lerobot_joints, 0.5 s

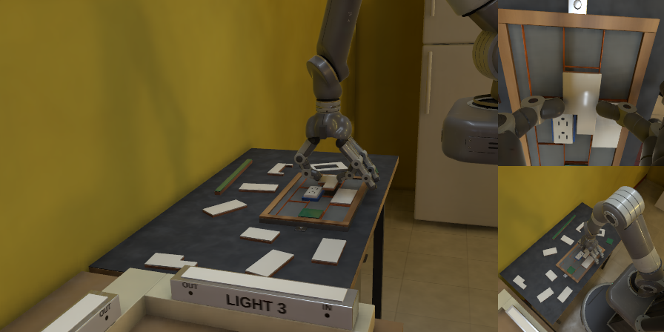R joints -21 33 -28 132 30 28 129, 446 -31 40, -1 -1 -100, -99 -10 1, 39, tips 0 -33 158, 30 111 167, 0 30 160, -30 111 168. Torso joints 820. Base. Camera 50 1175 462, 44 -85 -29, -89 -45 -5
{"j1.pos": -21.4, "j2.pos": 32.5, "j3.pos": -28.1, "j4.pos": 131.6, "j5.pos": 30.1, "j6.pos": 28.0, "j7.pos": 129.5, "grip.pos": 26, "thumb_x.pos": 0.0, "thumb_y.pos": -33.0, "thumb_z.pos": 158.4, "index_x.pos": 30.3, "index_y.pos": 110.5, "index_z.pos": 167.4, "middle_x.pos": 0.0, "middle_y.pos": 29.5, "middle_z.pos": 160.3, "ring_x.pos": -30.3, "ring_y.pos": 111.1, "ring_z.pos": 167.8, "t1.pos": 820.2, "forward.pos": 0.0, "left.pos": 0.0, "turn_left.pos": 0.0}

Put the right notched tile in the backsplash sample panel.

{"j1.pos": -19.9, "j2.pos": 33.3, "j3.pos": -26.7, "j4.pos": 131.4, "j5.pos": 31.6, "j6.pos": 27.1, "j7.pos": 128.3, "grip.pos": 16, "thumb_x.pos": 0.0, "thumb_y.pos": -31.8, "thumb_z.pos": 157.4, "index_x.pos": 30.3, "index_y.pos": 110.6, "index_z.pos": 167.4, "middle_x.pos": 0.0, "middle_y.pos": 25.4, "middle_z.pos": 158.7, "ring_x.pos": -30.3, "ring_y.pos": 111.9, "ring_z.pos": 167.2, "t1.pos": 820.2, "forward.pos": 0.0, "left.pos": 0.0, "turn_left.pos": 0.0}
